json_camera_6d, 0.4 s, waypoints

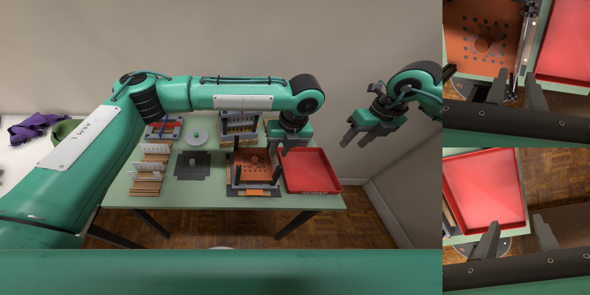R 422 -14 517, 0 63 77, 100 1 -1, 48. L 184 16 521, 1 64 77, 100 1 -2, 26. Base. Head 0 50. Camera 576, 0 -64 -77
{"right": {"position": [0.422, -0.014, 0.517], "rotation": [0.010, -0.774, 0.633, 1.000, 0.008, -0.006], "gripper": 0.048}, "left": {"position": [0.184, 0.016, 0.521], "rotation": [0.017, -0.769, 0.639, 1.000, 0.008, -0.017], "gripper": 0.026}, "base": [0.000, 0.000, 0.000], "head": [-0.001, 0.874]}

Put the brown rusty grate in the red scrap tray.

{"right": {"position": [0.423, -0.014, 0.517], "rotation": [0.010, -0.774, 0.633, 1.000, 0.008, -0.006], "gripper": 0.048}, "left": {"position": [0.186, 0.041, 0.550], "rotation": [0.017, -0.769, 0.640, 1.000, 0.008, -0.017], "gripper": 0.026}, "base": [0.000, 0.000, 0.000], "head": [0.000, 0.874]}
